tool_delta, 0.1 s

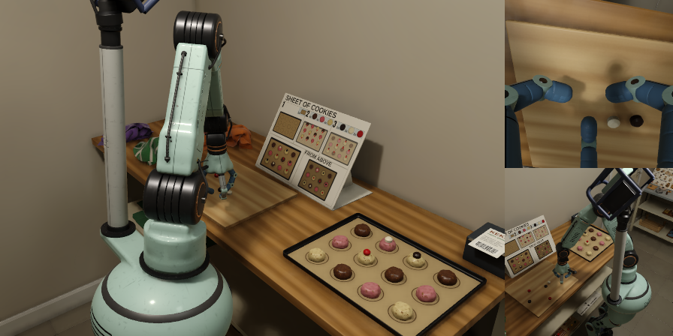R -121 736 1305, 1 100 -2, -29 2 96, 38, tips 0 -27 132, 23 14 132, -23 14 132. Base. Camera 797, -1 44 90, 100 2 0

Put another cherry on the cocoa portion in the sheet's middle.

R528550500499501500499t500499500i500500500m500500500 B500500500
